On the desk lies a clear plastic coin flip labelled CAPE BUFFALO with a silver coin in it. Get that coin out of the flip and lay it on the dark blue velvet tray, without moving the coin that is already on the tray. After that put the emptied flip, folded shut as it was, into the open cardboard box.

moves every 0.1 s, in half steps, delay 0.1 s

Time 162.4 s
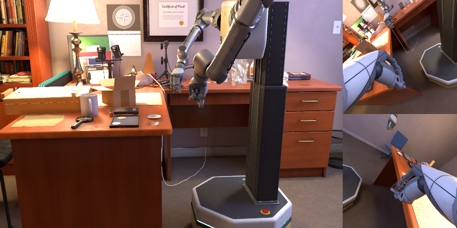C515 R506592759492598480466478408002t517540634i524558636m506558636r489557631e556483833 L528583594500600500524500403000t519455619i524445619m507452567r489454560e571470526

R436420476496474502500t496515495 Lt499506502i495493503m500499499
R430424474498474500500t496515495 Lm500500502r500501502
R426430472502474500500t496515495 Lt501496499i500504498m500501506r500502504
R422436470504474502500t496515495 Lt504482492i503517490r500502505
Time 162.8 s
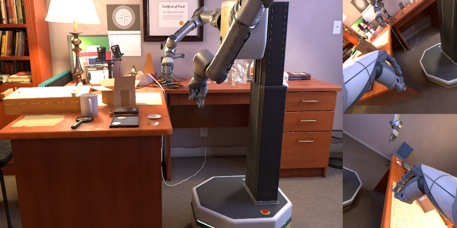C515 R492575753496597477485477404002t517539634i525558635m506558636r489557631e552480832 L528583594500600500524500403000t518460621i521439622m507451567r489454560e571470526

R418440470504474500500t496515495 Lt506473486i505525483m500501502r500500502
R416444468506474500500t496515495e422536476 Lt505478489i505519487m500500498r500499499
R414450466506474502500t496515495e412532468 Lt503485492i504513491m500500497r500499497
R412456464508474502500t496515495 Lt502491496i503508495m500500497
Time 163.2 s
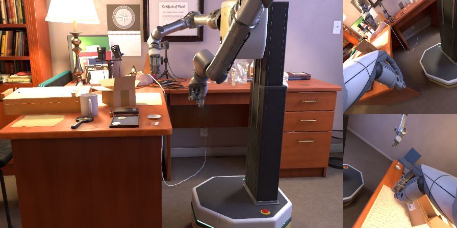C515 R474562747500598481505481402002t517539634i525558635m506558636r489557631e538487829 L528583594500600500524500403000t519455619i520445620m507452569r489454562e571470526

R412464462510474502500t496515495 Lt501497498i502503498m500499497r500499497
R410470460510472502500t496515495 Lt499503501i499497502m500499497
R408476458510472504500t496515495 Lt499506502i495492504r500499498
R406484456510472504500t496515495e398520414 Li497494503m500500503r500501502
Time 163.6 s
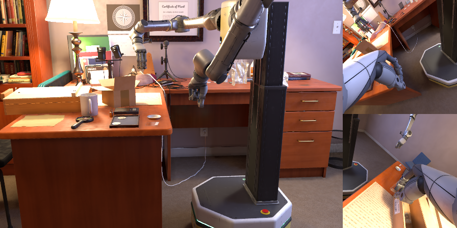C515 R454555739503599487526487404002t517539634i525558635m506558636r489557631e517494817 L528583594500600500524500403000t519457620i522443621m507451566r489453559e572470526

R406492456510472506500t496515495e398510402 Lt501496499i500504498m500501506r500502505
R408496456512472506500t496515495 Lt504483492i503518489
R412498460512474506500t496515495m500497498 L502498500t506474486i505525482m500500502r500500502
R424498464510478506500t496515495 Lt505478489i505519486m500500498r500499499
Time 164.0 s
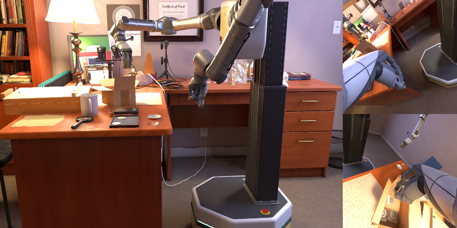C515 R433553729502600495546495411002t517539634i525558635m506558636r489557631e495497797 L528583593500600500524500403000t519455619i520445619m507452571r489455563e572470526

R444498474508482506500t496515495i498492497 Lt503484493i504513492m500500497r500499497
R472500488t496515495 Lt502490496i503508495m500500497
Rt496515495 Lt501497499i502503499m500499497r500499497
Rt496515495 Lt499503501i499497502m500499497
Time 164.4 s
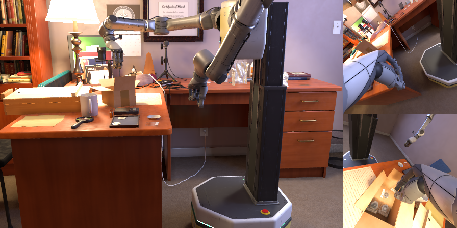C515 R422553724500600500555500417002t517540634i524558635m507558635r489557631e484497779 L528583593500600500524500403000t519455619i522445620m507452568r489454561e572470526

Rt495515495 Lt499506502i494492504m500499498r500499498
Rt495515495 Li497494502m500500502r500501502
Rt495515495 Lt501496499i500504498m500501506r500502504
R504500502t495515495 Lt503483493i503517490r500502505
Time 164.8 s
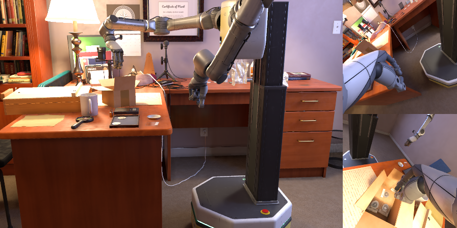C515 R422553725499600500555500416002t517540634i524558636m507558635r489557631e484497779 L528583593500600500524500403000t518460621i521439622m507451567r489454560e572470526

Rt495515495 Lt506474487i505525483m500501502r500500502
R504498504t495515495 Lt505478488i505519486m500500498r500499499
Rt495515495 Lt503485492i504513491m500500497r500499497
Rt495515495 Lt502491496i503508495m500500497
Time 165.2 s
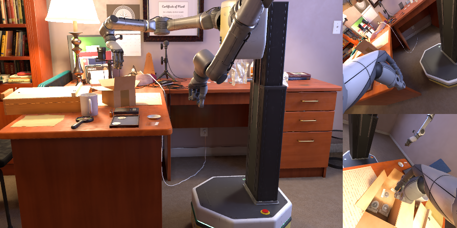C515 R423553725499600500555501416002t517540634i524558636m507558635r489557631e484497780 L528583593500600500524500403000t519455619i520445620m507452570r489454562e572470526

Rt495515495 Lt501497499i502502499m500499497r500499497
Rt495515495 Lt499503501i499497502m500499497
Rt495515495 Lt499506502i495492504
Rt495515495 Lm499500503r500501502
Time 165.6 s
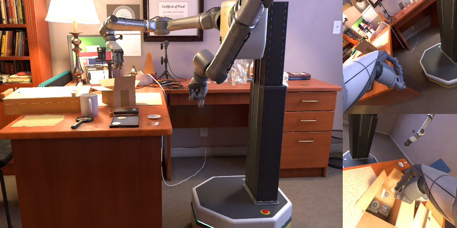C515 R423553725499600500555500416002t517540634i524558636m507558635r489557631e484497780 L528583593500600500524500403000t519457620i522443621m507451565r489453559e572470526

Rt495515495 Lt501498500i500502499m499501506r500502504
Rt495515495 Lt503484494i502516491r500502505
Rt495515495 Lt505474487i504525483r500500502
Rt495515495 Lm500500499r500499499
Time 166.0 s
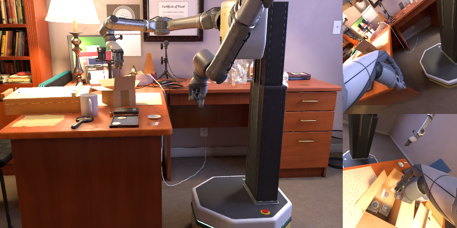C515 R423553725499600500555500416002t517540634i524558636m507558635r489557631e484497780 L528583593500600500524500403000t519455620i520445620m507452571r489455563e572470526

Rt495515495 Lt504483491i505516489m500500497r500499497
R502518502t495515495 Lt502488494i503510493
R500544502502500500500t495515495 Lt501494497i502505497m500499497r500499497
R500568500t495515495e494528478 Lt500501500i501499500m500499497
